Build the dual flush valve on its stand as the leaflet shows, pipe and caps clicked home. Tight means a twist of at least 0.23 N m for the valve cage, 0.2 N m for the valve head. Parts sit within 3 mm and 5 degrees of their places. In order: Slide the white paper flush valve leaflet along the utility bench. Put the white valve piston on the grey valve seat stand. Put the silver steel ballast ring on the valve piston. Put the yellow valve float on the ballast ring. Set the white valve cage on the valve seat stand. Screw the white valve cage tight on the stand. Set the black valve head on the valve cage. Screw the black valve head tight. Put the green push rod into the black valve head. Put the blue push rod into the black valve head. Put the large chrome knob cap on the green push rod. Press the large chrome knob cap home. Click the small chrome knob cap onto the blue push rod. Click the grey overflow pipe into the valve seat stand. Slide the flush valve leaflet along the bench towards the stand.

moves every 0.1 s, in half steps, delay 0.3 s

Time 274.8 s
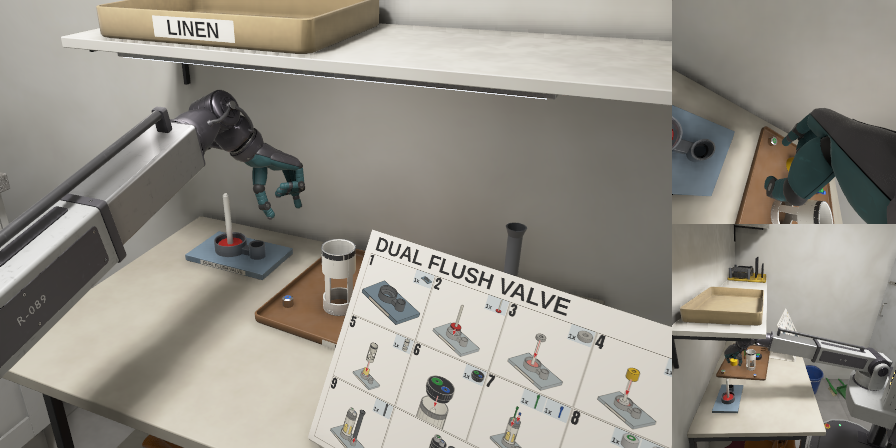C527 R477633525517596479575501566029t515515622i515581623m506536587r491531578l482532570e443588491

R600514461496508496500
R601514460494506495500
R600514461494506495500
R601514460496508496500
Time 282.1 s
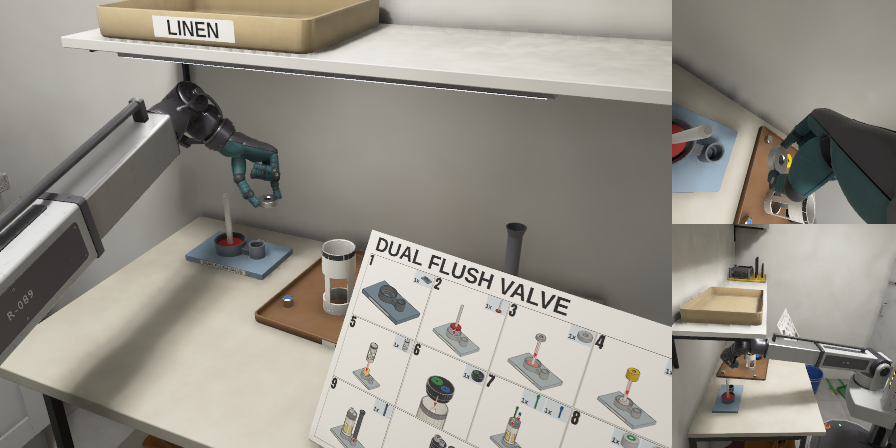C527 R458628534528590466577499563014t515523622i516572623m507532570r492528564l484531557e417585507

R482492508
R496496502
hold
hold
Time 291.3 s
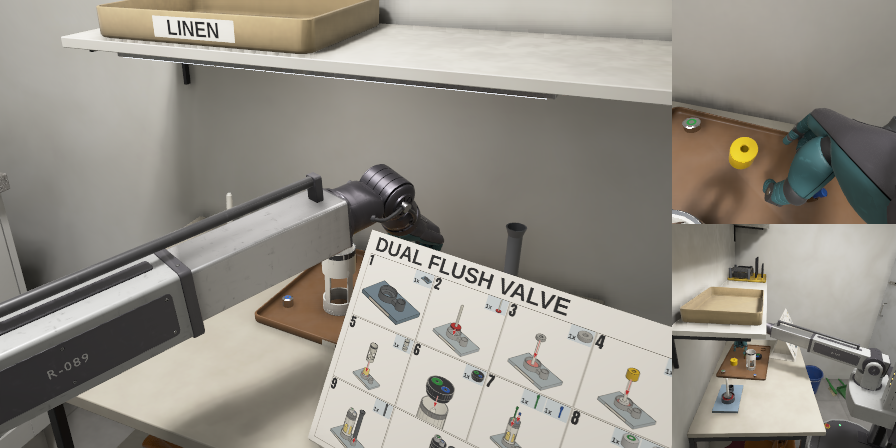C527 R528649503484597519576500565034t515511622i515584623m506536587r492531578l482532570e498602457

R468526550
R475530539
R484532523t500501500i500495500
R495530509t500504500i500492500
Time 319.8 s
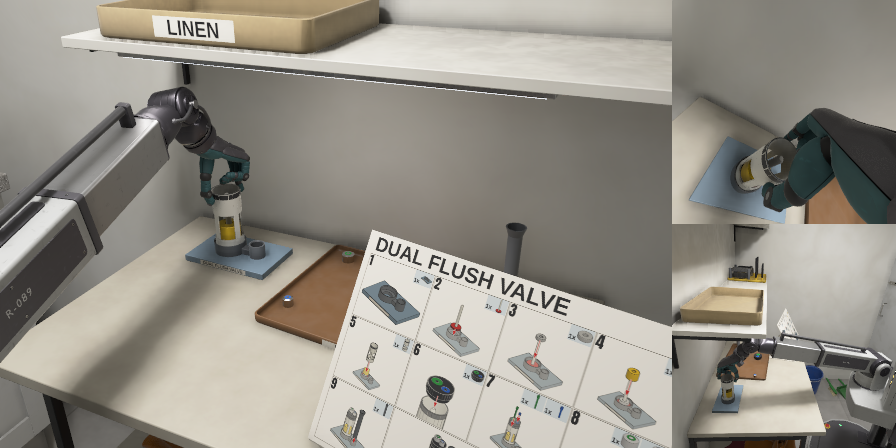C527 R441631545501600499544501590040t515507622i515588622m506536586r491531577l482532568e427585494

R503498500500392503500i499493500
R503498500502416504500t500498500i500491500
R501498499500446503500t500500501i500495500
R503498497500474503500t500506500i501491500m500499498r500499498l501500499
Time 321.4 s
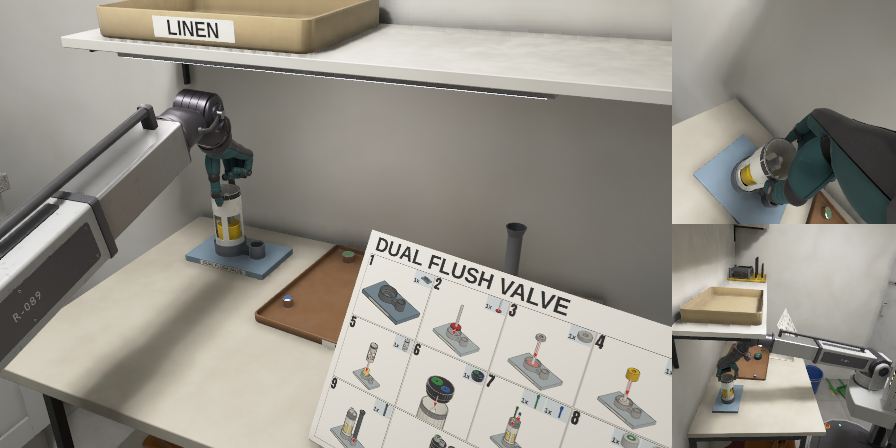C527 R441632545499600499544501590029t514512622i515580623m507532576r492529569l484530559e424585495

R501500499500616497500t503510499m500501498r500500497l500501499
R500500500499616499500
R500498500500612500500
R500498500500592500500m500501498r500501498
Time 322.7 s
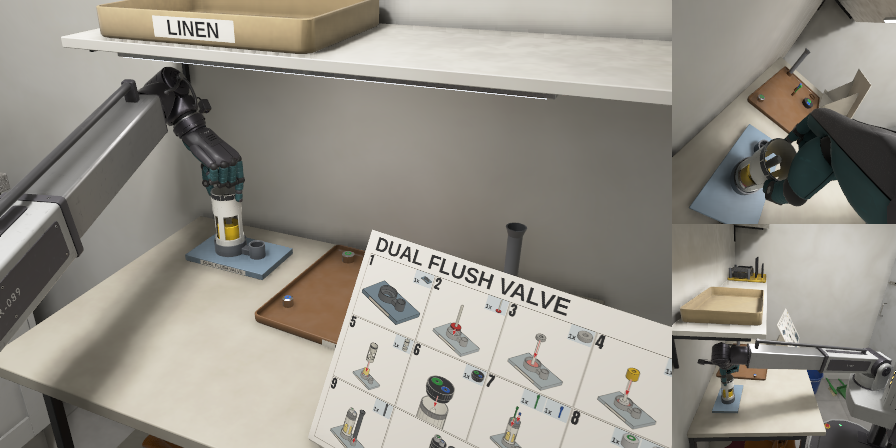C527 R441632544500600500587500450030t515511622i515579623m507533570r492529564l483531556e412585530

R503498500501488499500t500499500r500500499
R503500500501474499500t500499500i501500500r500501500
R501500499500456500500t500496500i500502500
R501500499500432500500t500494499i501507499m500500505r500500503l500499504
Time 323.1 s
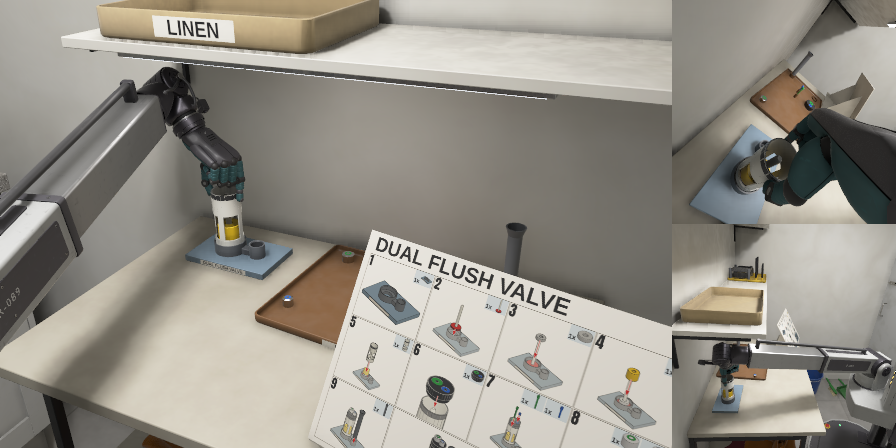C527 R441632544500600500590500456032t515510623i514582623m507533570r492528564l483531556e411585528

R503500500500412500500t500496499m500501511r499501506l499500505
R503500500500398500500t500500499i500504500m500501511l500500506
R503500500500390500500t500502500m500503510l500501507
R503500500501388501500t500502500m499503507r500502505l500501508
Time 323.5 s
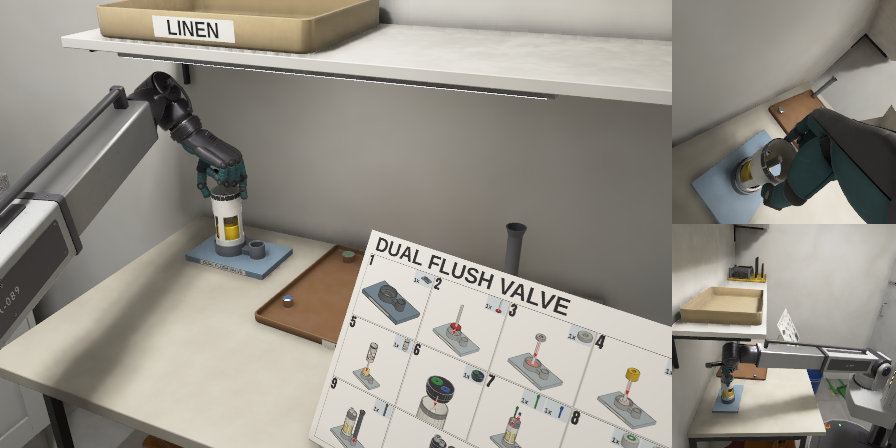C527 R441632544500600500600500501040t515505622i515587622m507533574r492529568l483531559e410585516

R503500500501386501500i500499500r500502505
R503498500501386501500m500501503r500501503l500501504
R501498499501386501500i500498500r500500503l500501504
R501498499501386501500t500503500i500496500
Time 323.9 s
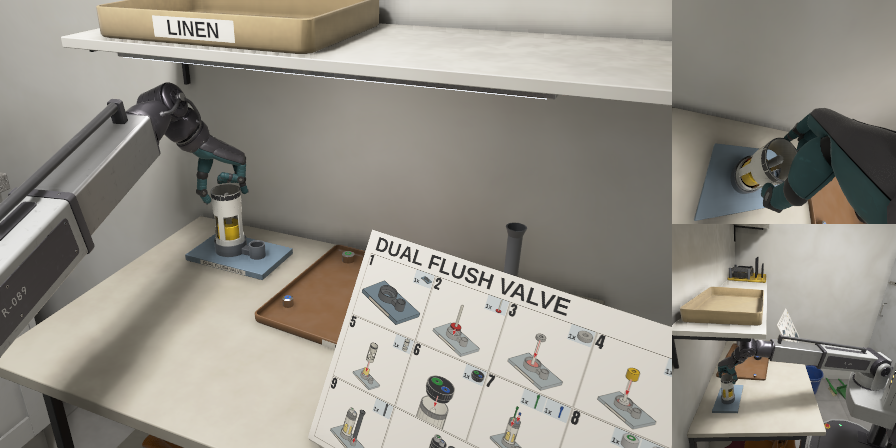C527 R441632545500600498569501572041t515506622i515588622m506536585r492531575l482532567e419586499

R503500500503388503500t500503500i500492500
R503500500503394503500t500503500i500490500
R503498500500406503500t500502500i500490500
R503498500500434503500t500502500i500497500
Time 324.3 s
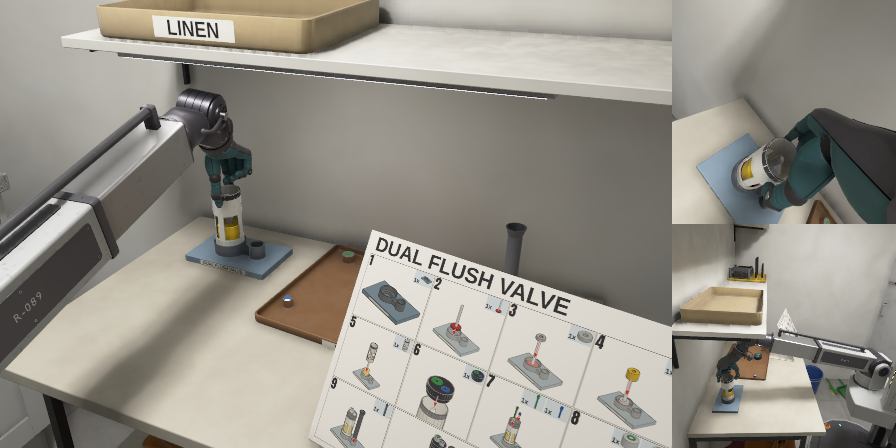C527 R441632545501600499495501600036t515509622i515584622m507536586r492531578l482532570e437585494

R501498499500466503500
R503500497500488503500t499504500i501493500r500500499l501500500
R501500499499500501500t499508500i501486500m500499496r500499496l501499497
R501500499499520501500t500512499i502482499m500498496l502499496
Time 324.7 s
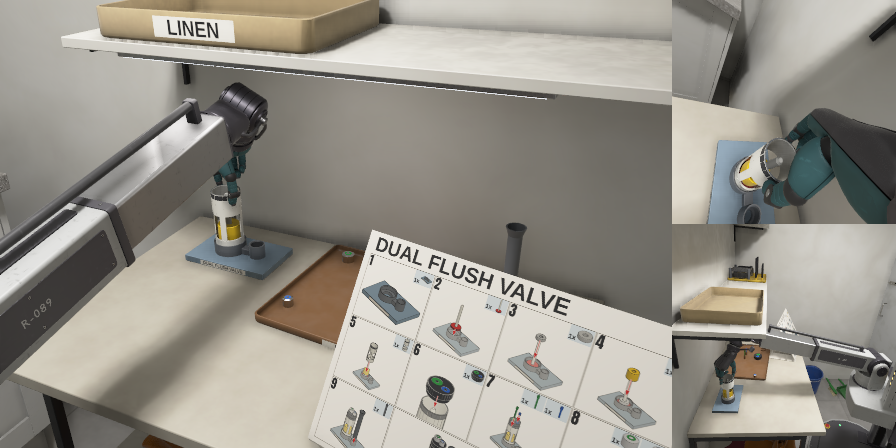C527 R441632545501600501449500586033t516510622i514581622m507536586r492531578l482532571e448585500

R501500499500542500500m500498496r500499496
R504500498500568500500m500498496r500499496l502499496
R504500498500586500500t502512499m500498496r500499496l501499496
R503500497500586500500m500499496r500499496l501499496
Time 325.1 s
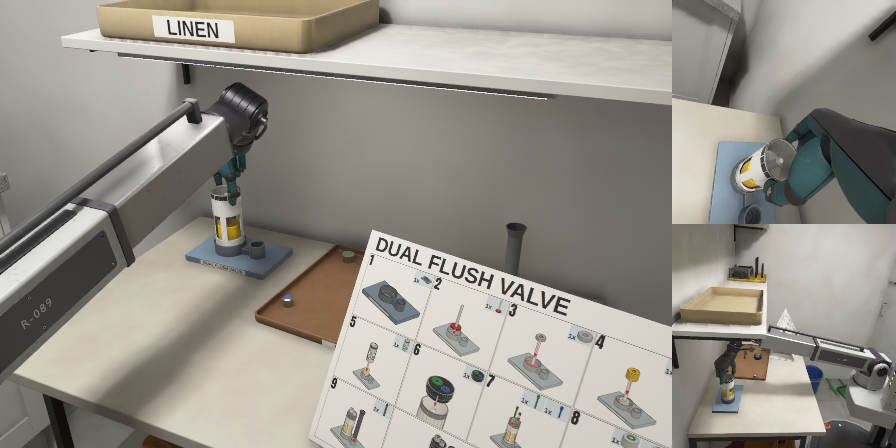C527 R441632545500600500460500592031t514511622i515579623m507534583r492530575l483531567e446585498

R503500497503576500500t503512498m500499496r500499496l501499496
R503500497501566499500m500499496r500499496l501500497
R503500497501560499500m500499496r500499496
R501500499500558500500m500499496r500499496l500501498
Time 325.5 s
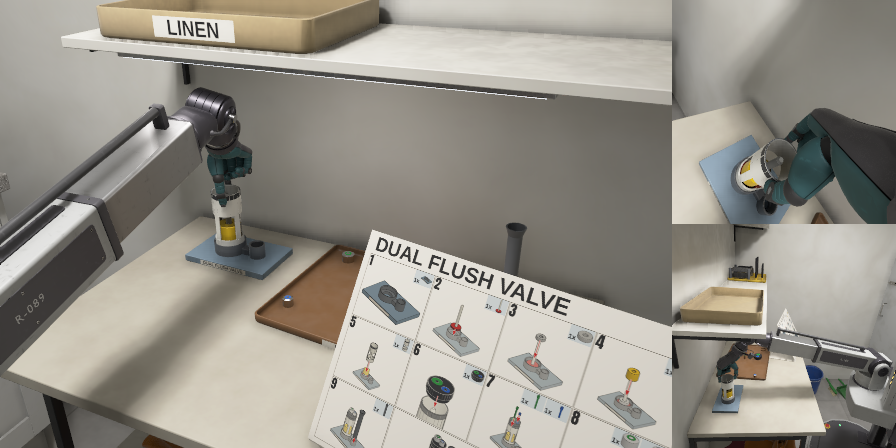C527 R441632545500600500517500599030t514511622i515579623m507533578r492529571l484530562e432586494

R501500499500556500500
R503500500501556499500m500500497r500500496l500501498
R501500499501556499500
R501500499500558500500
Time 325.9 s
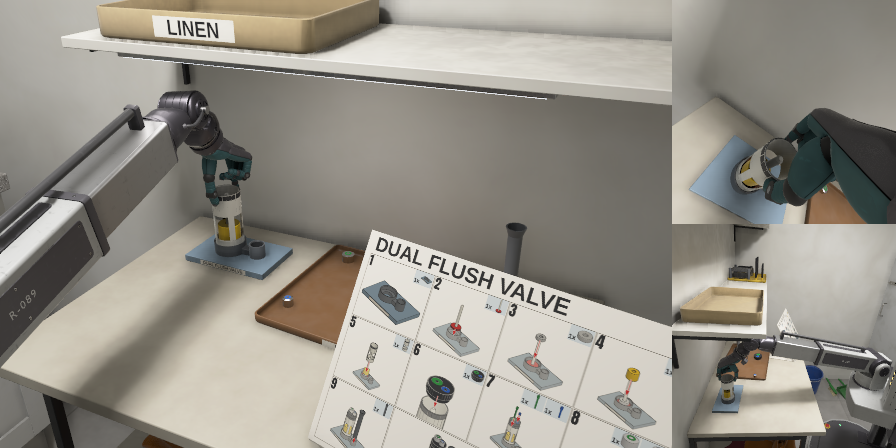C527 R441632545500600500555501583029t515512622i515580623m507531573r492528567l483530559e423586496

R501498499500558500500m500501498r499501498
R503498497500556500500
R503498497500556500500t506510499r500501498
R501498499500558500500
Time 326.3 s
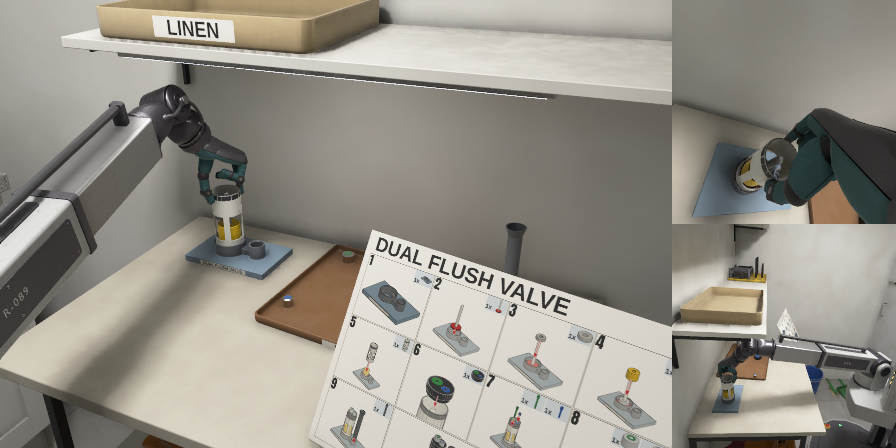C527 R441632545500600500583500555029t513512622i516580623m507532571r492528565l483531557e415586502

R501500499500556500500t509510499i499484499r500500498
R501500499500556500500
R501500499500556500500t511511499
R501500499500558500500
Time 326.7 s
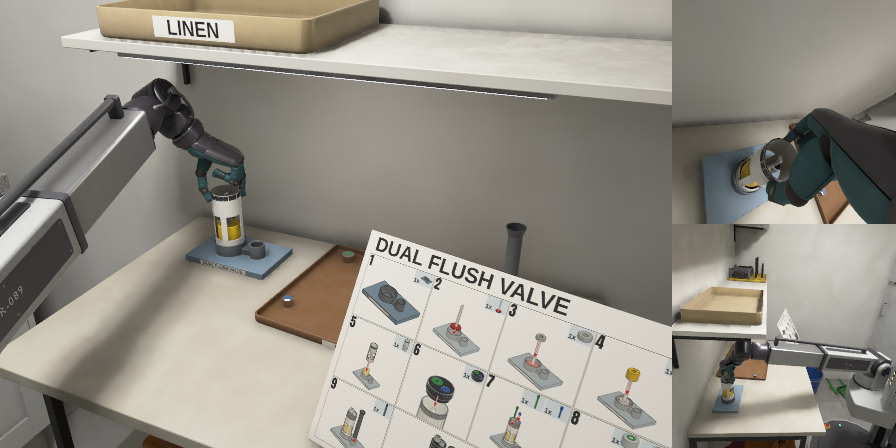C527 R441632544500600500598500519029t511512622i517580623m507532570r492529564l483531557e411585511

R500500503500558500500
R501500501497558500500
R500500497499554501500
R498500496499542501500
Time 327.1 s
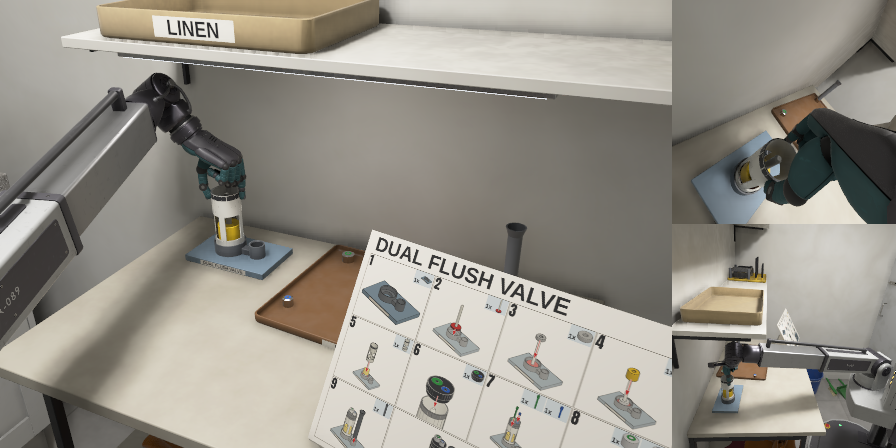C527 R442632544500600501598500479030t515511623i516579623m507532570r492529564l483531557e410585521

R499498499500526500500
hold
hold
hold
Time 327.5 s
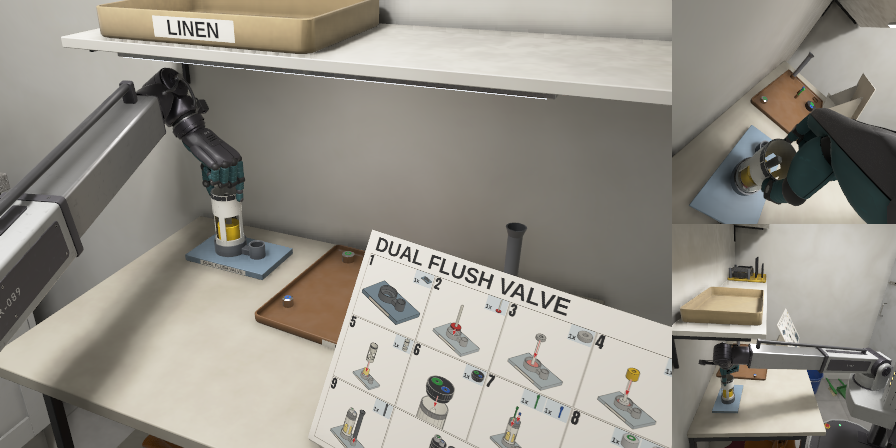C527 R442632544501600500587500451030t517511623i515579623m507532570r492529564l483531557e412585529

R501500499499498501500t503506500i500492500r500500499
R501500499499496501500t499500500i499500500r500500499
R500500500500496500500t500499500i500501500r500500499
Rr499500500
R501500499t500499500i501500500r499500500
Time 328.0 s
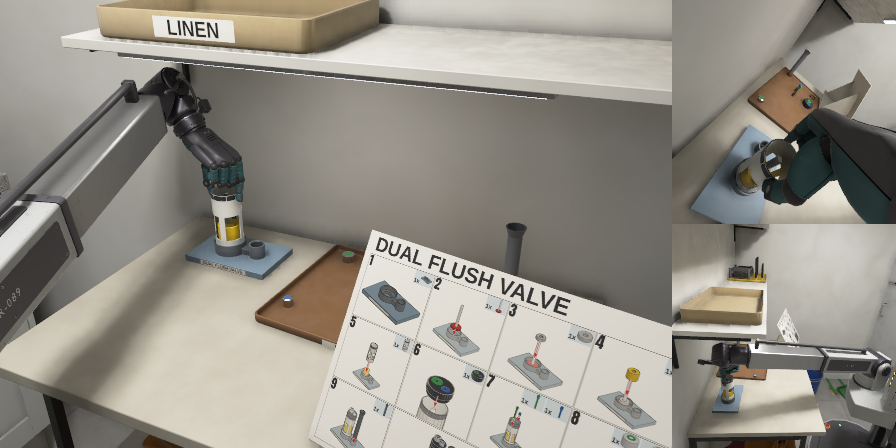C527 R442632544500600500587500451031t516511623i515580623m507532570r492529564l483531557e412585530

Rt500498500r500500499
Rt500495500i500504500m500500501r500500501l500500501
Ri499507499m500501508r500500503l500500502
Rt499498499i499507499m500501511r499502510l500500509
Rm500502511l500500506
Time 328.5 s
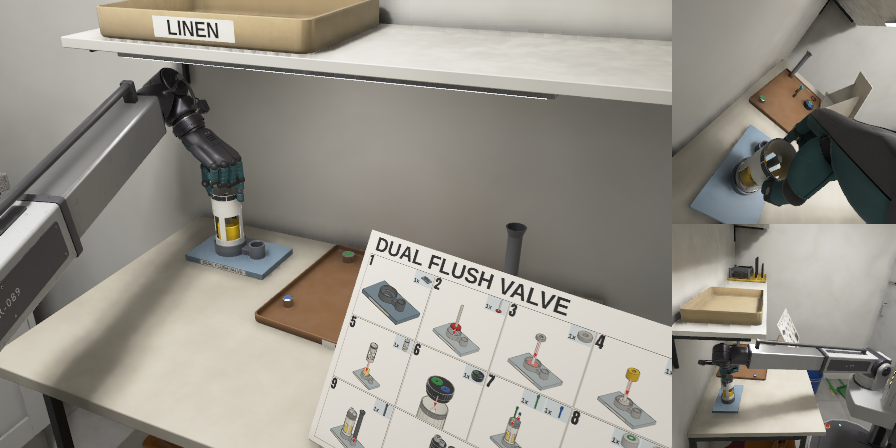C527 R441632544501600500588499453034t516509623i516582623m507532570r492529564l483531557e411585529

R501494499i500501500m499503509r500501506l500501509
R497476494t499499500i500501500m499503506r500501503
R491464483i500501500m500502504r500501503l500501506
R474476455m500501502r499501503l500501502
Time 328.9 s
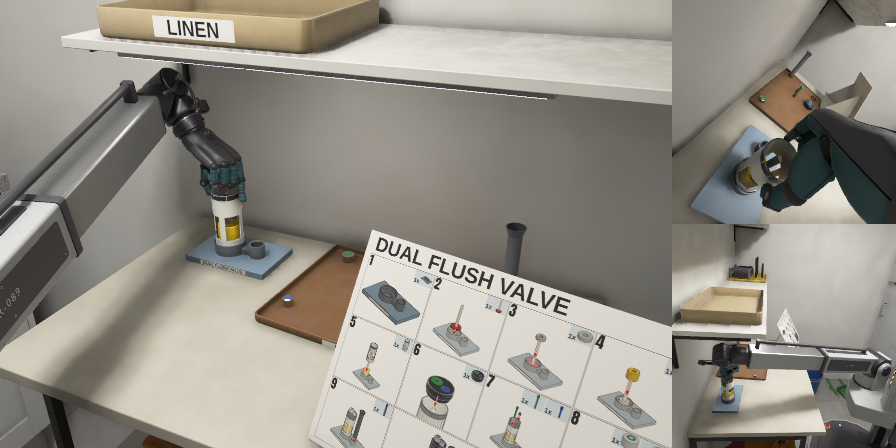C527 R441632544500600500588499453041t515506622i515589622m507534581r492530574l483531564e411585529

R467496427501502501500l500501502
R492510411501506501500m500500501l500501502
R528516409499512501500
R554522414497516500500
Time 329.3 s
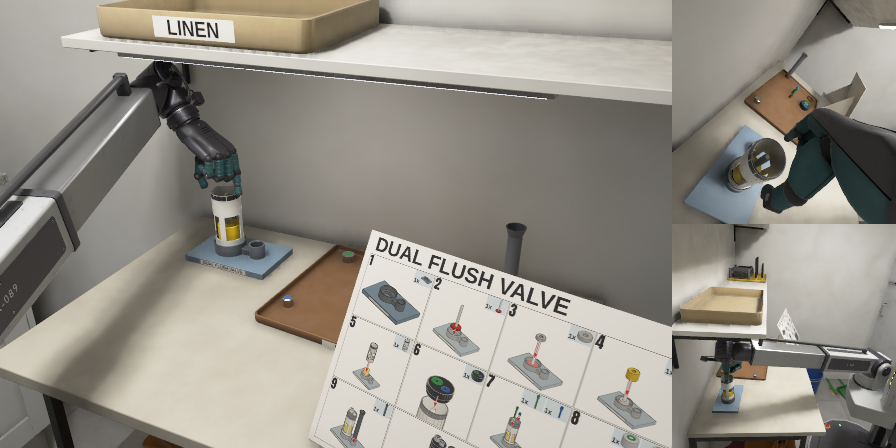C527 R437627538500600500588500453044t515505622i515590622m506536586r491531578l482532569e407581520

R568524419499516501500
R574522421500516500500
R573522423500516500500
R574522421499516499500
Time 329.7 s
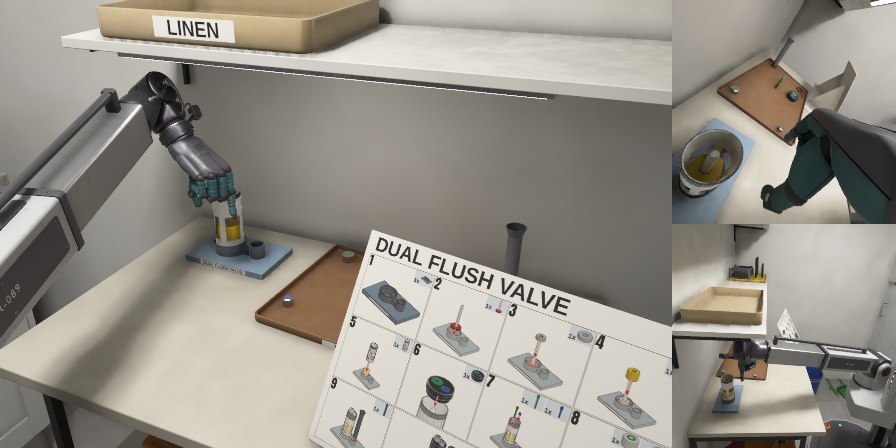C527 R443631519500600500583500445044t515504622i515590622m506536587r491532579l482532570e416585505

R573522423499516499500
R577522424499518499500
R580524427500520500500
R582522431499522501500
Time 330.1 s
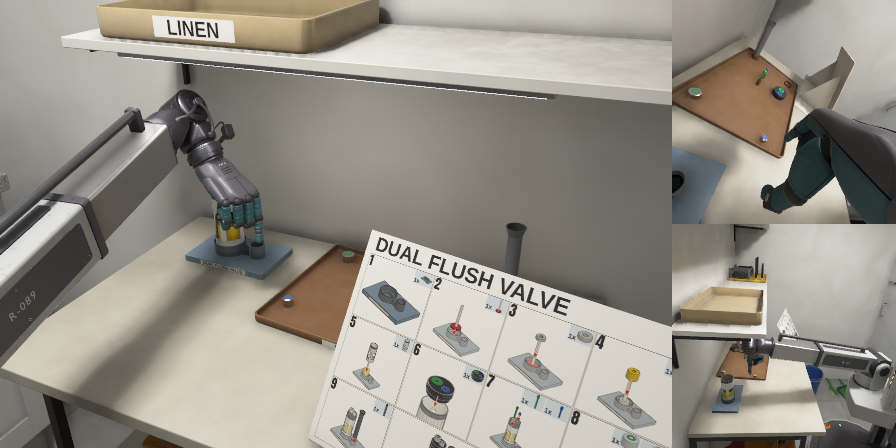C527 R458635503500600501577500436044t515505622i515590622m506536587r491532579l482532570e429589492

R585522434499524499500
R586522441499524499500
R589522443500524500500
R592520446500526500500
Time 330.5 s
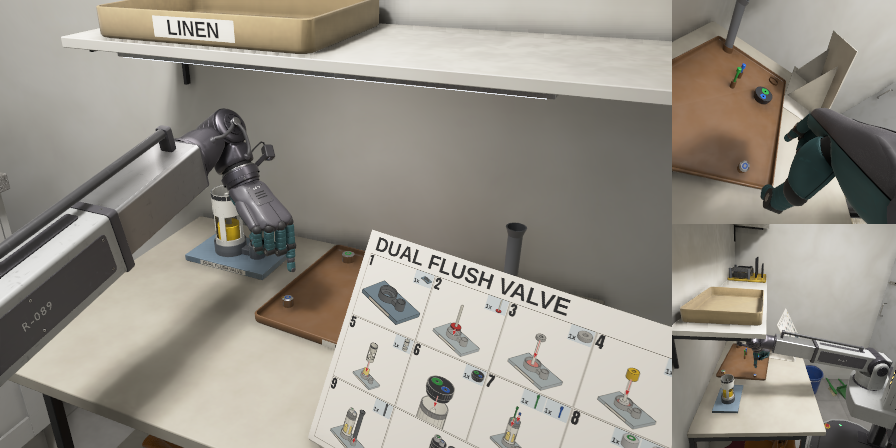C527 R475640488499600500566501425044t515505622i515590622m506536587r491532579l482532570e446593483

R591520450499528499500
R587518458499528499500
R578516465500524500500
R558512475500518500500
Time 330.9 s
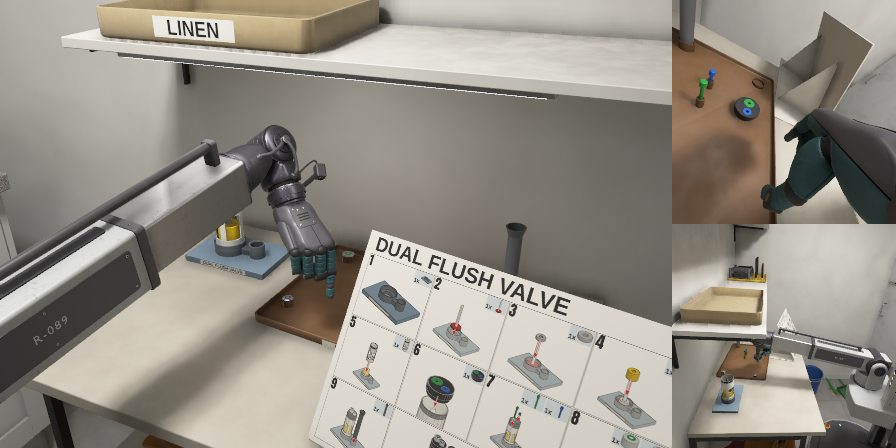C527 R494645476500600500551501414044t515505622i515590622m506536587r491532579l482532570e466597477

R538508485499512499500
R518502492
hold
R501500499
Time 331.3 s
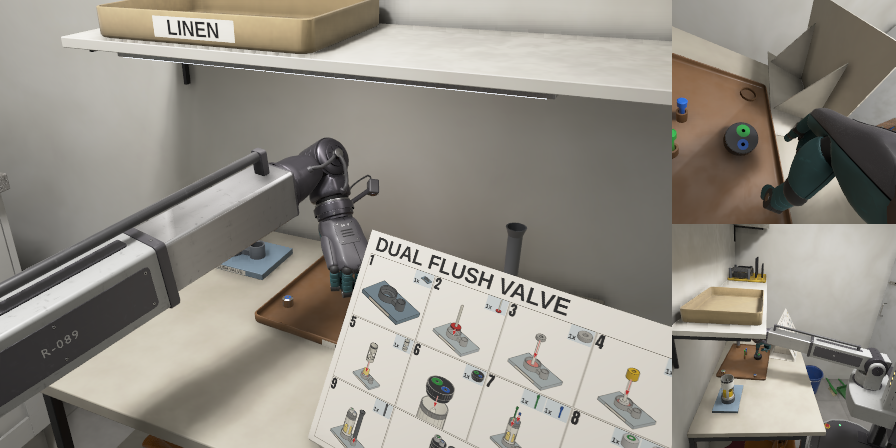C527 R508648470499600500537500407044t515505622i515590622m506536587r491532579l482532570e480600475

hold
hold
hold
hold
hold
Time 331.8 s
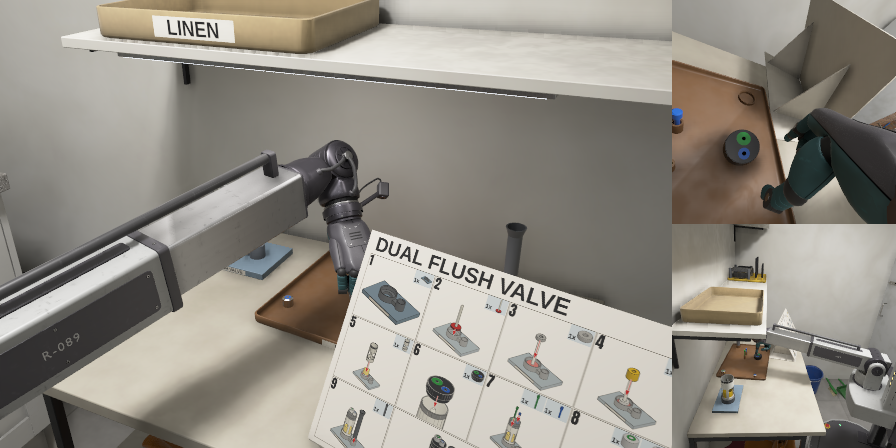C527 R509648469500600500535500406044t515505622i515590622m506536587r491532579l482532570e480600475

hold
hold
R500498500
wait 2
R504502501
R519512503
R533524506
R547532508
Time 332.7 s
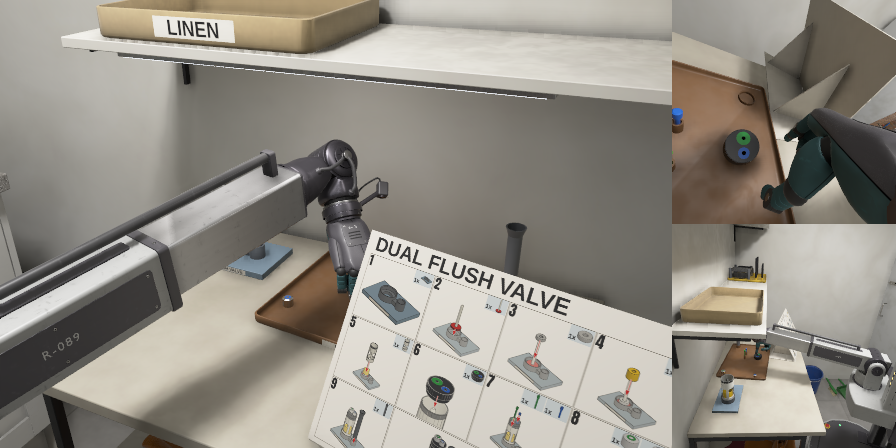C527 R509648469500600500535500406044t515505622i515590622m506536587r491532579l482532570e480600475

R553538510
R544538508
R529534504t500501500i500498500
R516530501t501504500i500495501
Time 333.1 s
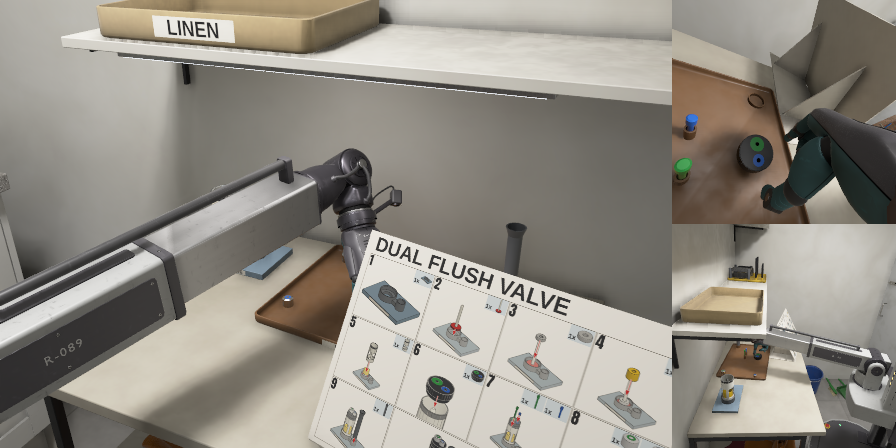C527 R518654471500600500535500406044t515505622i515590622m506536587r491532579l482532570e488605477

R507524501i500496501
R503516500i500497500
R500506500t500502500i500496500
Rt500502500i500501500
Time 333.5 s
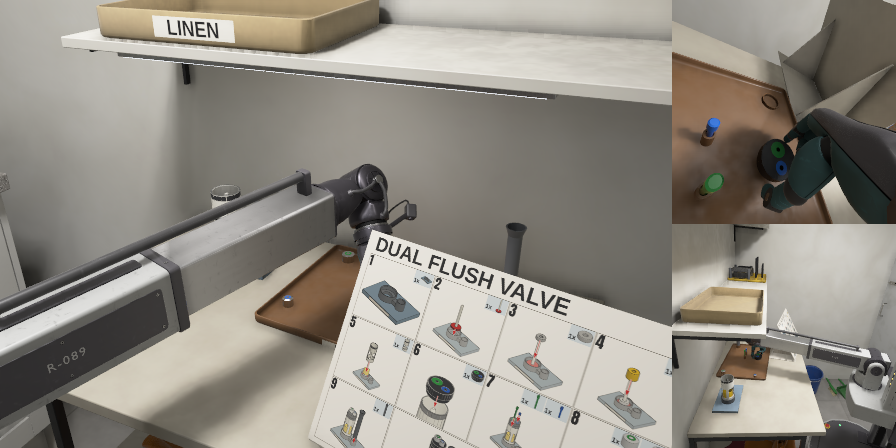C527 R522661472500600500535500406039t515507622i515586623m506536587r491532579l482532570e492611478

Ri500502500
Rt500502500i500502500
Rt500502500
Rt500503500
hold
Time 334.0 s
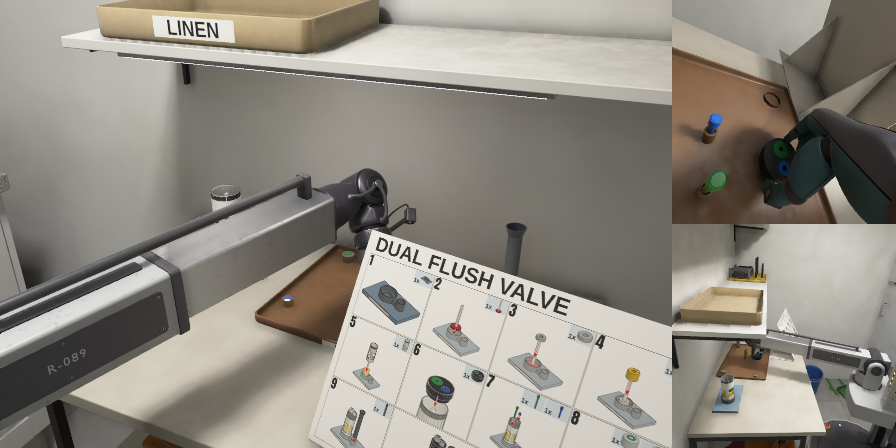C527 R522662472500600500535500406036t515511622i515587623m506536587r491532579l482532570e492611478

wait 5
Ri500495501
Rt500506500i500489501m500499497r501499496l501499498
Rt501512498i501484500m500498496l501499496
Rt501514498i501486500m500498496r500499496l502499496
Rt501516498i501487500m500498496r500499496l502499496
Ri501487500m500498496r500499496l501499496
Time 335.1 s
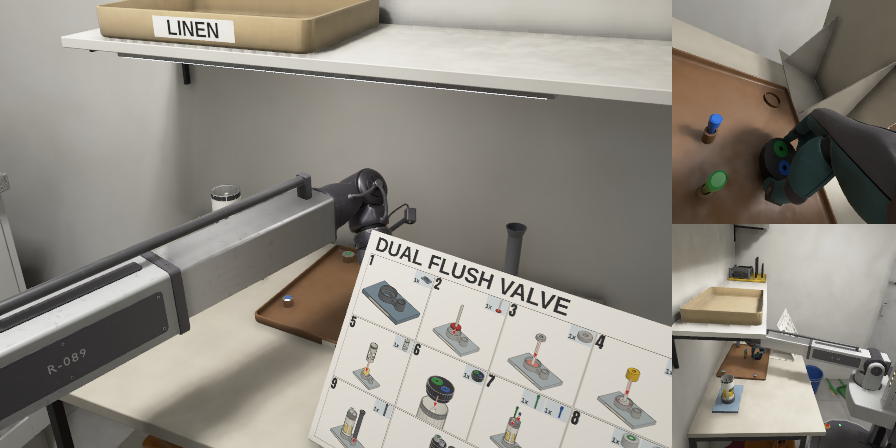C527 R522662472500600500535500406032t515512622i515583623m506536585r491531577l482532569e492611478

R500496500m500499496r500499496l501499496
R497478503501494501500t501516497m500499496r500499496l501499496
R491458510501486501500m500499496r500499496
R475456531500464500500i500486500m500499496r500499496l500500498
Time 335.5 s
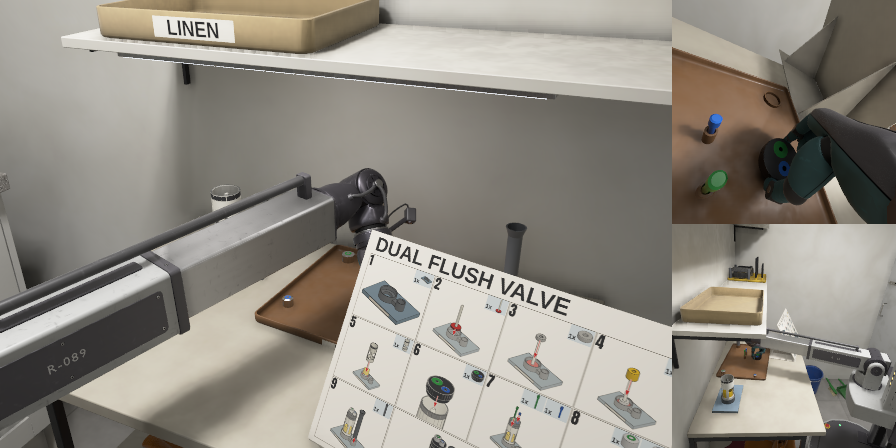C527 R522662472500600500535500406030t515513622i516582623m506533580r492530573l484530563e492611478

R460466550499444499500m500499496r500499496
R450474558500434500500m500499496r500499496l500501499
R450474558500432500500t501515498r500500496l500501499
R450472558501430499500m500500497l500501499
